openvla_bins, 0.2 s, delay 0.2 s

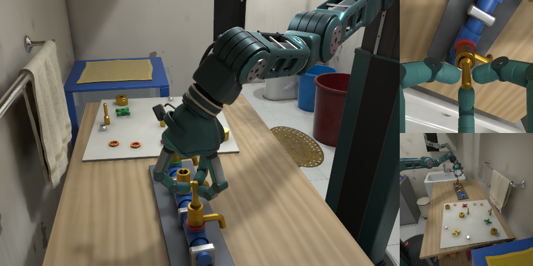R -7 100 619, 2 88 47, 98 -11 17, 16, tips 0 -16 135, 14 8 136, -14 8 136. Base. Camera 504, 0 -89 -46

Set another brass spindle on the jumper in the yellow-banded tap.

124 112 136 128 132 130 37 128 128 128 128 128 128 128 128 128 128 128 128
